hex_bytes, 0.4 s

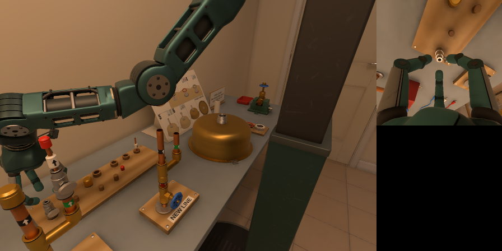R -373 370 360, 1 100 0, 81 -1 -58, 36, tips 0 -26 152, 23 13 152, -23 13 152. Base. Camera 467, 0 44 90, 100 -1 0

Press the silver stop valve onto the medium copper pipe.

7E580E81F800800800C15800800800800800800800800800800800800
